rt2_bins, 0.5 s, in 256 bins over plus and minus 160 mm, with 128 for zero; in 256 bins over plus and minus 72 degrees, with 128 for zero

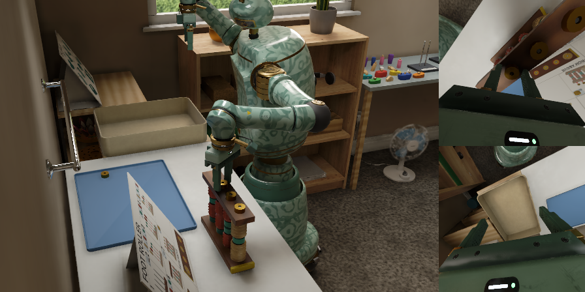R 351 -101 411, 1 -1 -100, -1 100 -1, 110. L 329 610 199, 0 0 -100, 69 72 0, 42. Base. Camera 522 1743 933, -14 -87 -47, -99 16 1

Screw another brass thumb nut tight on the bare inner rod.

0 128 128 128 128 128 128 0 128 128 128 128 128 228 157 128 128 128
